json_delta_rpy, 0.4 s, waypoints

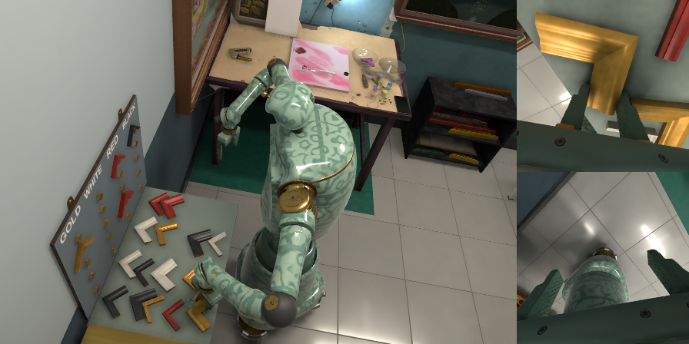R 300 -377 -8, 0 1 -100, -56 -83 0, 110. L 333 379 16, -1 -1 -100, 68 -73 0, 35. Base. Camera 322 1000 1389, -9 -67 -74, -99 0 12

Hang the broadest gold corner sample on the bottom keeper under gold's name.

{"right": {"position": {"x": 0.1, "y": -0.1, "z": -0.1}}, "left": {"position": {"x": 0.8, "y": 0.0, "z": 13.3}, "rotation": {"roll": -0.1, "pitch": -1.2, "yaw": 0.0}, "grip": 0.00}, "base": {"forward": 0.1, "left": 0.0, "turn_left": 0.0}}
